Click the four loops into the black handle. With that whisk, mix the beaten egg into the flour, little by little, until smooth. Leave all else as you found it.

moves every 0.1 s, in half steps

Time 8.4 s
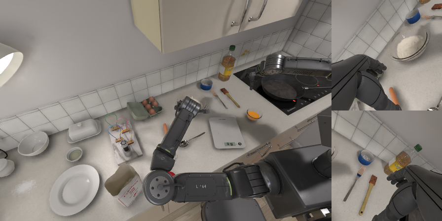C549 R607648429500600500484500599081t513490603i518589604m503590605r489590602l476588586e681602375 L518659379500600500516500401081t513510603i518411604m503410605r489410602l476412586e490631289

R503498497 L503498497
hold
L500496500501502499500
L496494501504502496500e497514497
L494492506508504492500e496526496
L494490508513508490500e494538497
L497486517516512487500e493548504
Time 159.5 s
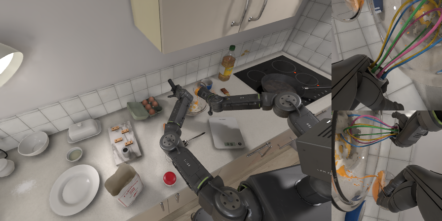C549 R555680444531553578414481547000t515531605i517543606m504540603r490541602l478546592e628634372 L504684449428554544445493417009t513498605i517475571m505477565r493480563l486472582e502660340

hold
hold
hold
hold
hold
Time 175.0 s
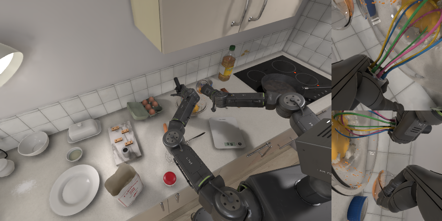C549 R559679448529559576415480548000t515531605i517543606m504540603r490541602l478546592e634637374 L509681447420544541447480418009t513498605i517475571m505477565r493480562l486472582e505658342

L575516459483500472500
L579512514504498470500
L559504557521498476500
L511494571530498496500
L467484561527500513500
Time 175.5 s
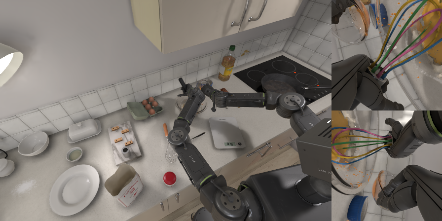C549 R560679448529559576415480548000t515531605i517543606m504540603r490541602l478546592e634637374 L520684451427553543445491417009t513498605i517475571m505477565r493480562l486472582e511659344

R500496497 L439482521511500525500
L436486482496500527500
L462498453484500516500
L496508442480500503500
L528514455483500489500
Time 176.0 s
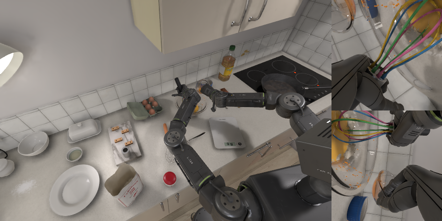C549 R559679448529559576415480548000t515531605i517543606m504540603r490541602l478546592e634637374 L511683449421545542446483417009t513498605i517475571m505477565r493480562l486472582e507659342

L547514476492500483500
L550508507501500482500
L541500533513500484500
L510488549521500496500
L477480551523500508500
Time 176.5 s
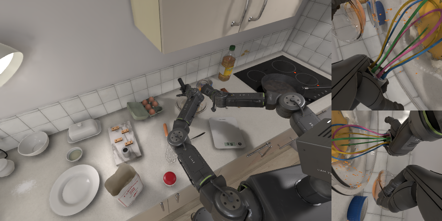C549 R559679448529559576415480548000t515531605i517543606m504540603r490541602l478546592e633637374 L518684453425550544445491417009t513498605i517475571m505477565r493480562l486472582e511660344

L446476523511500523500e506484506
L432480486497500528500
L452488443480500520500
L487500419470500504500
L540510429473500484500
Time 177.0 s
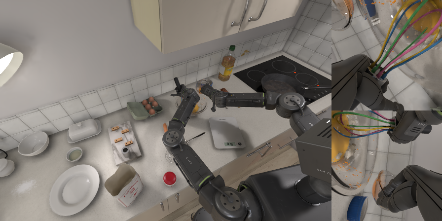C549 R559679448529559576415480548000t515531605i517543606m504540603r490541602l478546592e634637374 L509681449420542542447481417009t513498605i517475571m505477565r493480562l486472582e505658342

L575516459484498470500
L582512514504498470500
L564502558521498476500
L513492578530500496500
L465484569528500514500
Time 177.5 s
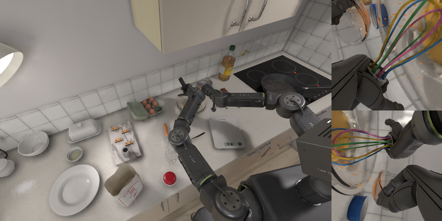C549 R560679448529559576415480548000t515531605i517543606m504540603r490541602l478546592e633637374 L520683453426552544445493417009t513498605i517475571m505477565r493480562l486472582e511660345

L428480527514500528500
L418482483497500534500e467484487
L439490451484500524500
L469500438479500513500
L493504451482500504500
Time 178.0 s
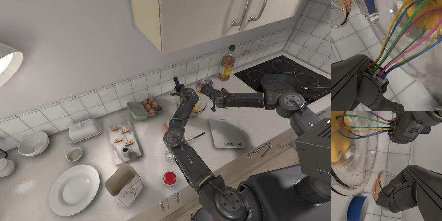C549 R559679448529559576415480548000t515531605i517543606m504540603r490541602l478546592e634637374 L508681449419541543447481417009t513498605i517475571m505477565r493480562l486472582e506658342

hold
hold
L503498494
hold
hold
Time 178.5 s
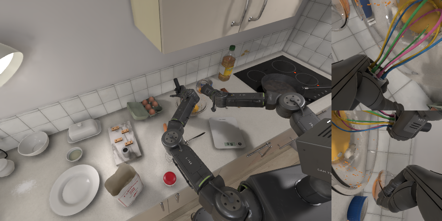C549 R559679448529559576415480548000t515531605i517543606m504540603r490541602l478546592e634637374 L508682447419542541447478418009t513498605i517475571m505477565r493480562l486472582e504657341

hold
hold
hold
hold
hold
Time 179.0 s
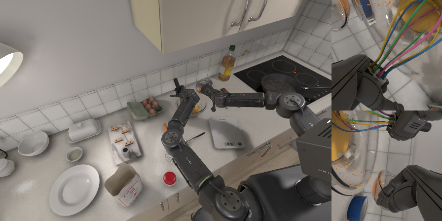C549 R559679448529559576415480548000t515531605i517543606m504540603r490541602l478546592e634637374 L508682447419542541447478418009t513498605i517475571m505477565r493480562l486472582e504657341

hold
hold
L518500482494500492500
L541504470490498484500
L572508484496498473500
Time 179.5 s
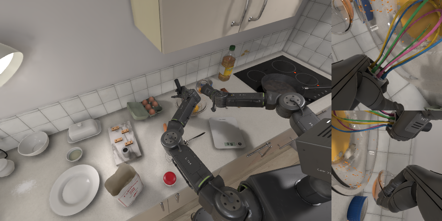C549 R559679448529559576415480548000t515531605i517543606m504540603r490541602l478546592e634637374 L511683444421547539446478418009t513498605i517475571m505477565r493480562l486472582e503658341

L586508516507498467500
L558500558523500477500
L507492581533500496500
L451484555523500520500
L417480507506500534500
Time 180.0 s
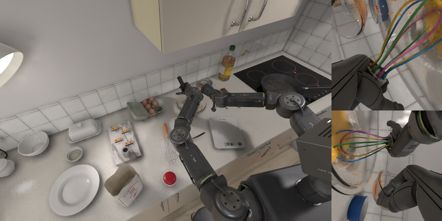C549 R560679448529559576415479548000t515531605i517543606m504540603r490541602l478546592e633637374 L517683455425548545446493416009t513498605i517475571m505477565r493480562l486472582e513659345

L436486448483500525500
L480498412469500508500e439486470
L544510428475500483500
L583516473490500470500
L574510537513500473500
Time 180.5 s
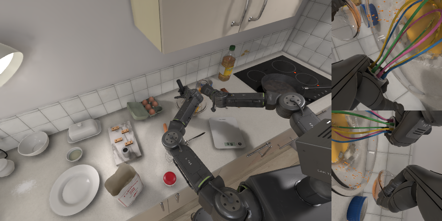C549 R559679448529559576415480548000t515531605i517543606m504540603r490541602l478546592e634637374 L517683445425552540445483418009t513498605i517475571m505477565r493480562l486472582e505658341

L533500578530500487500
L469486568527500513500
R500498494 L424478531516500530500
R490498484503500497500 L422482482497500531500
R479500473506500494500 L439492451484500518500
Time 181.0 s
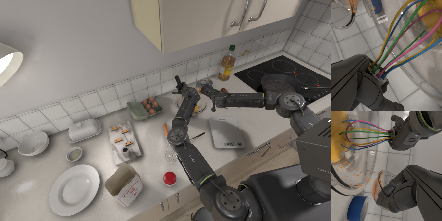C549 R559679448529558576415480548000t515531605i517543606m504540603r490541602l478546592e633637374 L510681453420541545447487417009t513498605i517475571m505477565r493480562l486472582e510659344

R470502465511500489500 L459504451487500490500
R470504465518500484500 L465512465496500465500e453504470
R479502473523500480500 L473512482501500465500e470504482
R486502483523500477500
R493498490524500476500 L496500496501500490500
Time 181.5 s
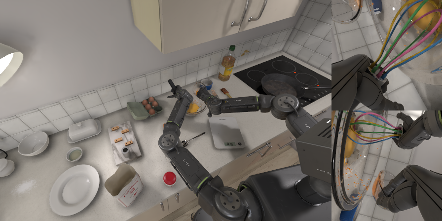C549 R554679443535544583412485546000t515531605i517543606m504540603r490541602l478546592e627637372 L504684448427553543445492417009t513498605i517475571m505477565r493480562l486472582e501659339

R499498493524500476500
R500498494525500475500
R500498494525500475500e482524496
R499494493525500475500e489530497
R500490494525500477500e489536500
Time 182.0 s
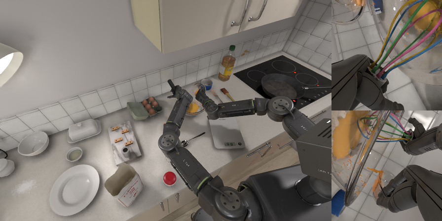C549 R553678442541522588410493543000t515531605i517543606m504540603r490541602l478546592e623640371 L504684448428554543445493417009t513498605i517475571m505477565r493480562l486472582e501659339

R500482494525500477500e492532500
R500480494525500477500e494532500
R500476494523500477500e497522500
R500480494520500480500e493516499
R501484496e494508500
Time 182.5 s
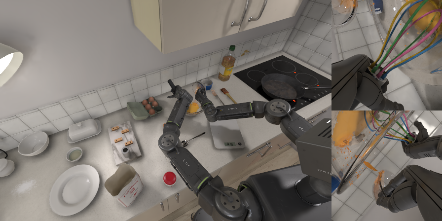C549 R553674442543502590410500543000t515531605i517543606m504540603r490541602l478546592e623645371 L504684448428554543445493417009t513498605i517475571m505477565r493480562l486472582e501659339

R503490497508500494500e494506500
Re497506500
hold
R503498497
hold
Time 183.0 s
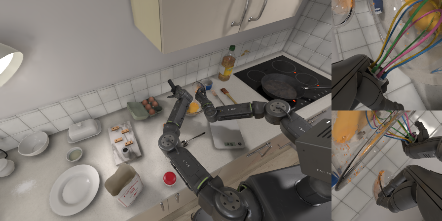C549 R553673441543499590410500543000t515531605i517543606m504540603r490541602l478545592e622645371 L504684448428554543445493417009t513498605i517475571m505477565r493480562l486472582e501659339

hold
hold
hold
hold
hold
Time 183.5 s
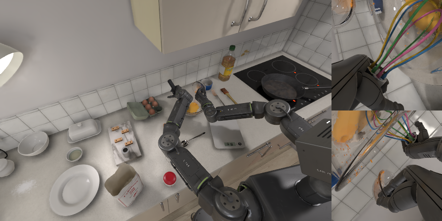C549 R553674441543499590410500543000t515531605i517543606m504540603r490541602l478545592e622645371 L504684448428554543445493417009t513498605i517475571m505477565r493480562l486472582e501659339

hold
hold
hold
hold
hold
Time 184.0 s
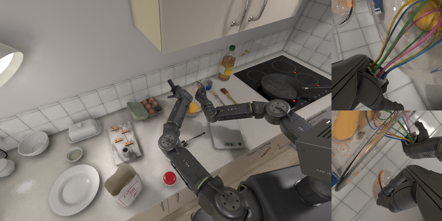C549 R553674441543499590410500543000t515531605i517543606m504540603r490541602l478545592e622645371 L504684448428554543445493417009t513498605i517475571m505477565r493480562l486472582e501659339

hold
R504502499494500506500
R506506500486500514500
R507516501472500528500
R510522504459500541500
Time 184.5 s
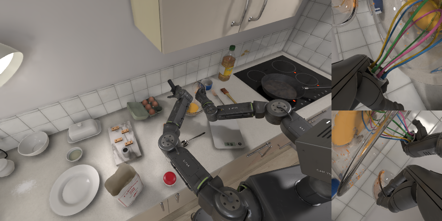C549 R553676442542512590410496543000t515531605i517543606m504540603r490541602l478545592e624646372 L504684448428554543445493417009t513498605i517475571m505477565r493480562l486472582e501659339

R516518510449500551500
R521508516443500557500
R527498521441500559500e552498513 Le506500503
R531494525441500562500e554498511 L504496499
R537490531441500562500 L507492499499500507500
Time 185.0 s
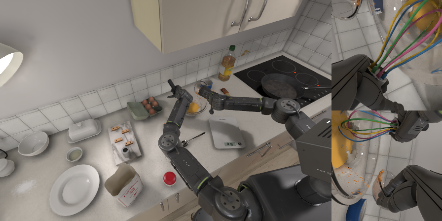C549 R557679445528560575415479549000t515531605i517543606m504540603r490541602l478545592e633646374 L504684448428554543445493417009t513498605i517475571m505477565r493480562l486472582e501659339

R541490535441500562500 L513488499497500514500
R547490538442500561500 L517486500497500520500
R554492534443500559500 L521486496496500521500
R574492508453500550500 L527494482489500520500
R595492479465500538500e607512497 L540502466483500514500
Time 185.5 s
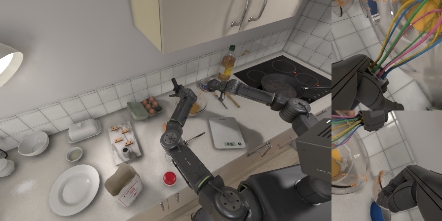C549 R566679450498589545426469559000t515531605i517543606m504540603r490541602l478545592e645648375 L507682447422546541446482418009t513498605i517475571m505477565r493480562l486472582e503658340

R610492449479502524500e634504487 L565508463484500496500
R617494433484502516500 L585510475490500479500
R619498426490502510500 L582506517506498472500
R619498426490502507500 L558500558523498477500
R617498425490502507500 L509492579531498497500
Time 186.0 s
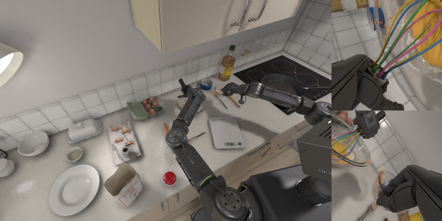C549 R589678438488592536430466563000t515531605i517543606m504540603r490541602l478545592e673649370 L521683449427554542445490417009t513498605i517475571m505477565r493480562l486472582e508659343

R617498425490502507500 L460486571530500516500
R616498424490502507500 L424482528514500528500
R615496422490502507500 L412482480496500533500e463488483
R615496422490502507500 L442490436479500521500e439482473
R613496424492502506500 L484500414469500506500
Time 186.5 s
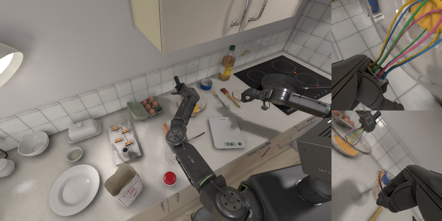C549 R613678423483594530434466567000t515531605i517543606m504540603r490541602l478545592e697649356 L509681451419541543447483417009t513498605i517475571m505477565r493480562l486472582e508658343

R615498425493502507500 L538512428473500484500
R613504426492502506500 L571518460486500472500
R605524432492502506500 L572518513504500470500
R589550442492500506500 L551510551520500480500
R561580459 L506496562525498497500
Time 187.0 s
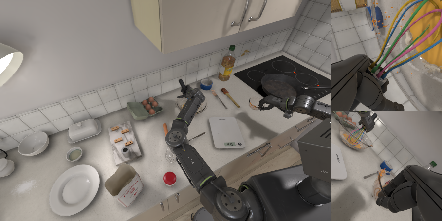C549 R632680411479594527436466569000t515531605i517543606m504540603r490541602l478545592e714648336 L519684447426553541445487418009t513498605i517475571m505477565r493480562l486472582e508659343

R534600475 L467486550520500511500
R513596487 L446484517508500520500
R503584492 L445488484497500520500
R499560493 L465496459487500513500
R499540496 L489504446482500504500
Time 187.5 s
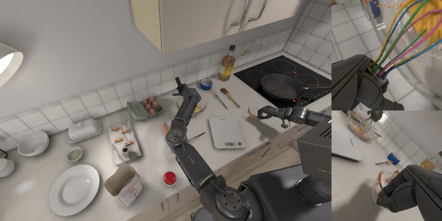C549 R637699408478594525436467569000t515531605i517543606m504540603r490541602l478545592e716651332 L512682450421544543446484417009t513498605i517475571m505477565r493480562l486472582e508658343

R500520497 L523510452483500492500
R499510499 L548514469489500480500
L558506507501500476500
L550498544517498480500
L509486565527498496500
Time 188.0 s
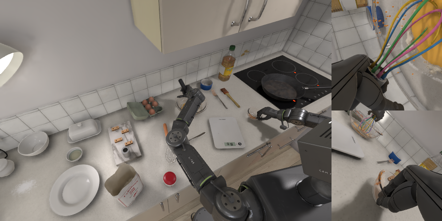C549 R637701408478594525436467569000t515531605i517543606m504540603r490541602l478545592e715652332 L520684450426553542445490417009t513498605i517475571m505477565r493480562l486472582e509660343

L466480565527498513500
L429478528513500527500e504486504
R499498496 L417482482496500533500e463482486
L442492436479500521500
L483500412469500506500
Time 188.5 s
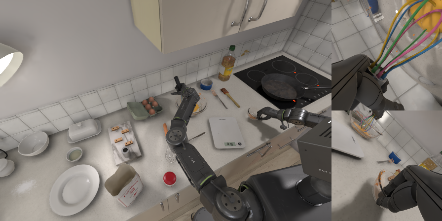C549 R637701408478594525436467569000t515531605i517543606m504540603r490541602l478545592e715652332 L509681451419541543447483417009t513498605i517475571m505477565r493480562l486472582e508658343

L538510425472500483500
L575516456482500470500
L578516499499498470500
L562510528510498476500
L534504531511498486500
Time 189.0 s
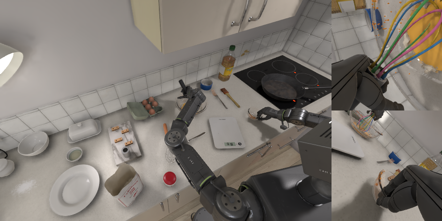C549 R637701408478594525436467569000t515531605i517543606m504540603r490541602l478545592e715652332 L521684446427555540445486418009t513498605i517475571m505477565r493480562l486472582e507659343

hold
hold
hold
hold
hold
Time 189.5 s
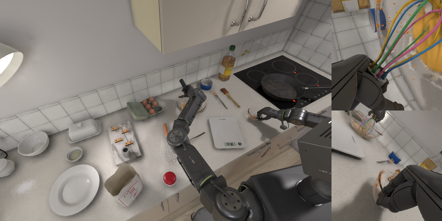C549 R637701408478594525436467569000t515531605i517543606m504540603r490541602l478545592e715652332 L522684448428556541445489417009t513498605i517475571m505477565r493480562l486472582e509659344

hold
hold
L496498499501500499500
hold
hold
